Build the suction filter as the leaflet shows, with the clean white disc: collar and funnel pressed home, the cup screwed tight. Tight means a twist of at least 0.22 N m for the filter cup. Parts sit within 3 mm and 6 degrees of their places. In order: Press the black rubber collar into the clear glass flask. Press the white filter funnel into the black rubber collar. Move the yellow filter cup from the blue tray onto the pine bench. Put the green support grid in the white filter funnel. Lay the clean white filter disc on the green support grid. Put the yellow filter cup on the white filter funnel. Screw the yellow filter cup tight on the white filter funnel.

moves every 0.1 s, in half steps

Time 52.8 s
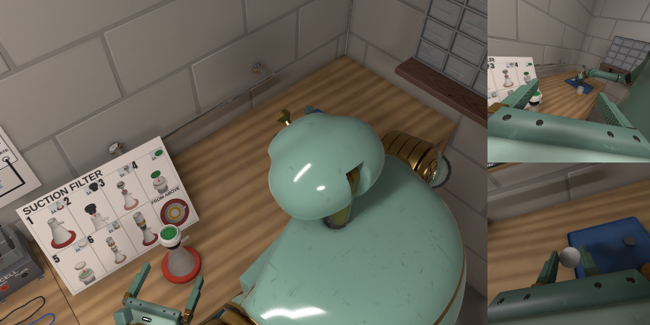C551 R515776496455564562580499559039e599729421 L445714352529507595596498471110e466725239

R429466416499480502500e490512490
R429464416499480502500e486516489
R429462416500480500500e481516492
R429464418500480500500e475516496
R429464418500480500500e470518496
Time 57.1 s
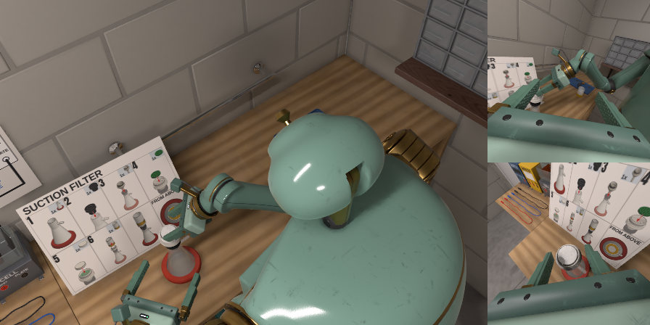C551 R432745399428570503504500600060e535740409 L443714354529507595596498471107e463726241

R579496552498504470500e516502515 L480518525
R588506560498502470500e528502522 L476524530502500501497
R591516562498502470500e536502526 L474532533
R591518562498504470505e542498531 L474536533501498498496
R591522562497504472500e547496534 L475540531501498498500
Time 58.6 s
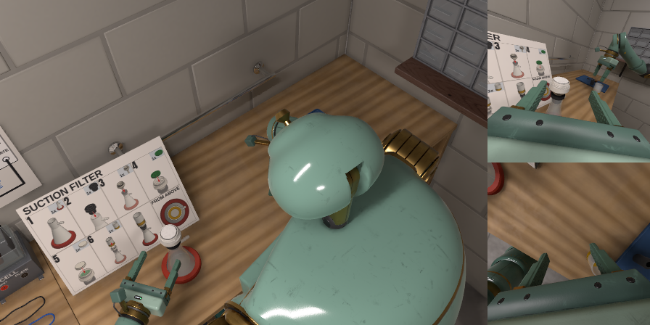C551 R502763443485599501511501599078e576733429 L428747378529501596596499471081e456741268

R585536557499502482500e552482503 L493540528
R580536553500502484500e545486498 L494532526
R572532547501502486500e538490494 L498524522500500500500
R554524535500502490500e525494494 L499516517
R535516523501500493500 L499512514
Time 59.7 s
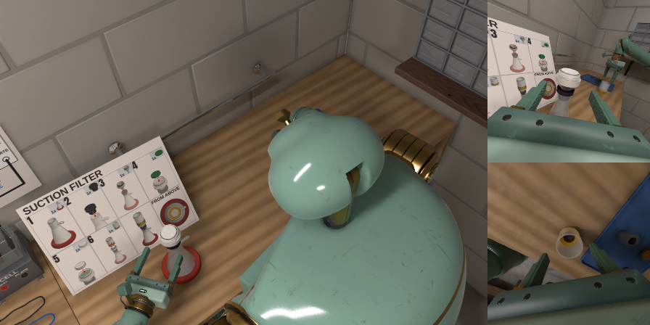C551 R524772457500600500513500599078e588730427 L427756386528500596596500472081e456744277

R500510500 L503500510
R500520500 L504500524
R500532500 L506502538
R500540503 L510502546
R500542500e491522475 L513500551
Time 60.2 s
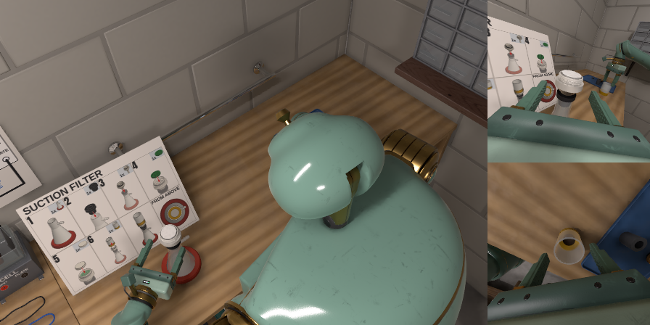C551 R524778457500600500513500599078e587732424 L428756392528500596596500472081e456745283

R500538500e493520477 L513500548500502500500
R501530498e496512482 L510500539
R501522498 L507498526
L506500512
hold
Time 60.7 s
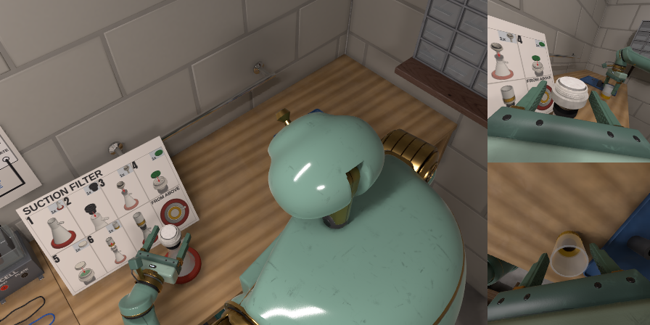C551 R524786457500600500513500599078e586735421 L431756402529500596596500471081e455745290

hold
R500500500500500500476 L498498499500498500466
hold
R500500500 L500500500
hold
hold
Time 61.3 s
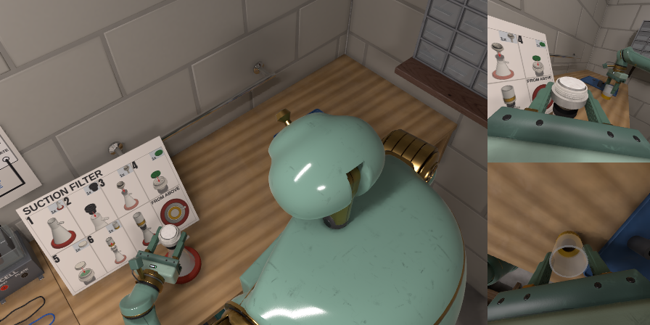C551 R524786457500600500513500599058e586735421 L431756402528500596596500472057e456746290

hold
R492488497
R483476489500498500500 L500502500
R460468470500496500500 L500504500
R438464456500494500500e458508508
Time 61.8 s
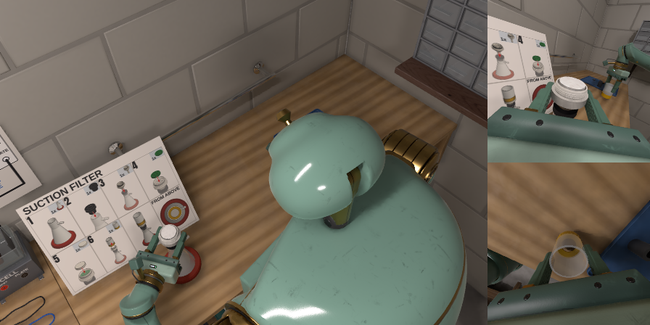C551 R518781453500600500511500599058e584735422 L431756402528500596596500472057e456746290

R424458447500490500500e443510511 L500506500
R418450445500488500500e435504520 L500508500
R418444445500488500500e436484541
R421440448499488502500e438466558 L500510500
R423438449497488500500e435450569
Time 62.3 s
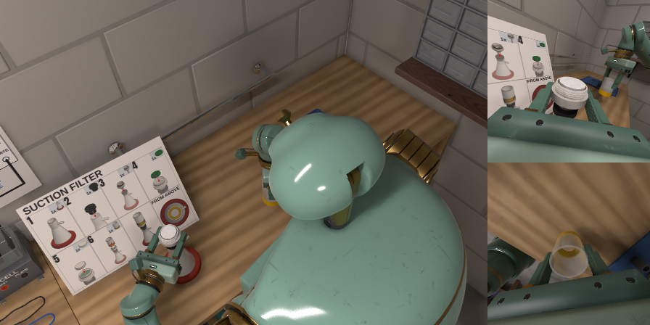C551 R499769441500600501501499600058e568733431 L431756402528500596596500472057e456746290

R424438447497488500500e427440570
R426438449498488499500e418440558
R426436449497486500500e414440544
R424436447497486500500e406442528
R421436445497486500500e404438518
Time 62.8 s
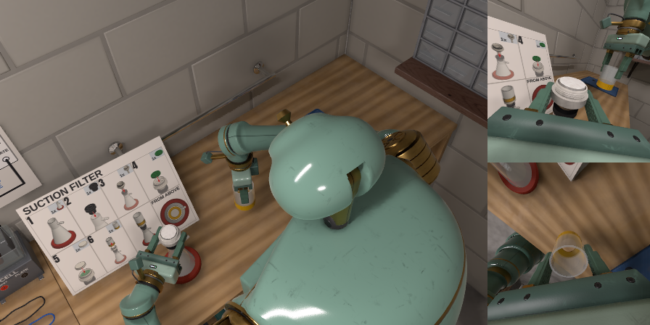C551 R477751426500600500488500599058e546718444 L431756402528499596596500472057e456746290

R421440445499486502500e401436508
R420440447499486502500e404442495
R418444445497486500500e405454478
R417450444500486500500e406460464
R416458441500488500500e411456458
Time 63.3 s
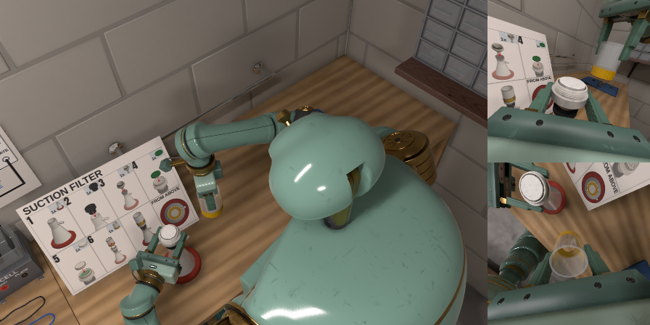C551 R456737412501600500475500597058e521704442 L431756402528499596596500472057e456746290

R415464440499488502500e416454451
R416476441499488502500
R423488446499490502500
R438498459500492503500
R460504473
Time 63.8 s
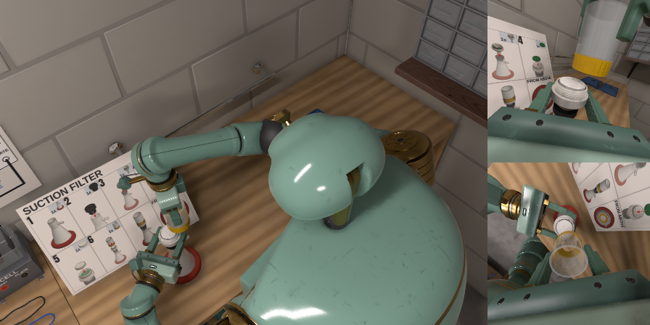C551 R437733399501600500467500594058e502696427 L431756402528499596596500472057e456745290

R480504487
hold
hold
hold
hold
R490502497
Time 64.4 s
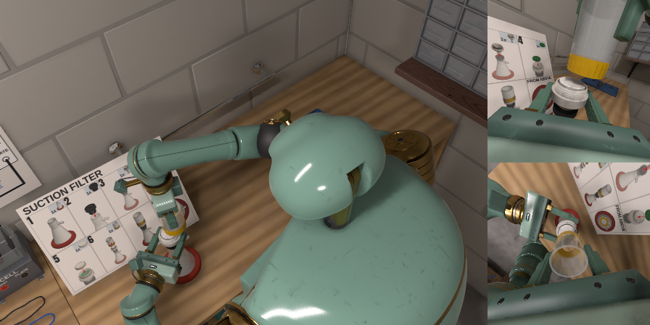C551 R435733398500600500467500594058e500696425 L431756402528499596596500472057e456745290

R481506495498498499500
R478512493
R479518494
R488520496
R494518498
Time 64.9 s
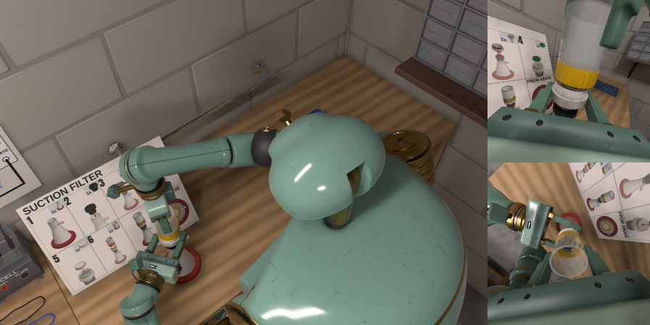C551 R431737396501600499466501594058e497697420 L431756402528499596596500472057e456745290

R499516502
R499514502500504500500
R499508502500526500500
R500504500500554500500
R499504502500582500500
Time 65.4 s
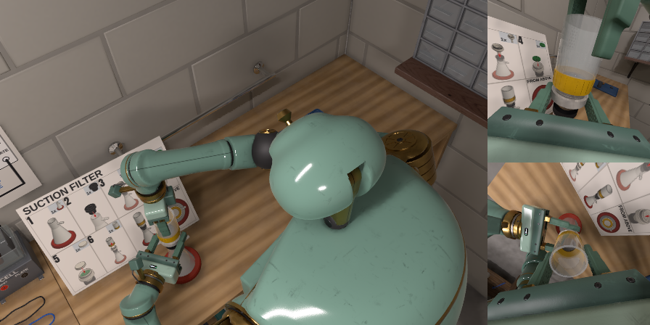C551 R431739396501600499484501599058e497698420 L431756402528499596596500472057e456745290

R499504502500602500500
R499504502502612501500e499492507
R499504502503612500500
R499504502503612500500
R499504502503612500500
